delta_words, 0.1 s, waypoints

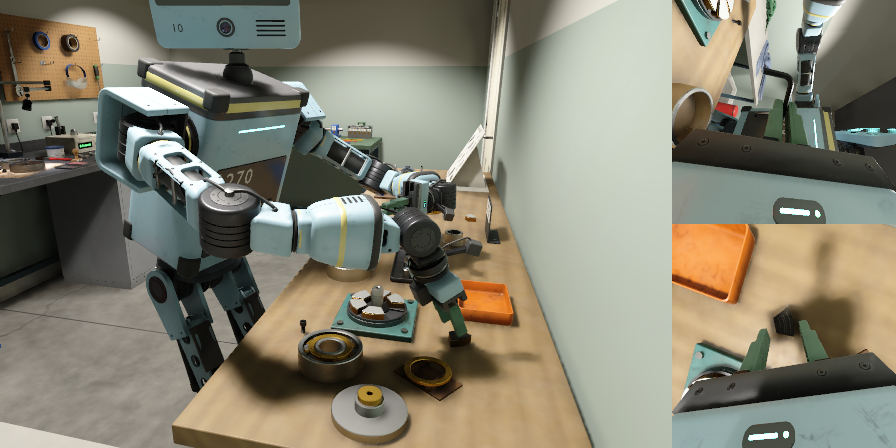R 221 431 773, 41 90 14, 31 1 -95, 42. L 126 295 1076, -78 0 -62, 1 -100 -1, 6. Base. Camera 478, 0 30 96, 100 0 0

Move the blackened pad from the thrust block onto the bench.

R left 3 up 21 near 1 tipaway 0 L right 0 tipaway 0 close 6 B500500500
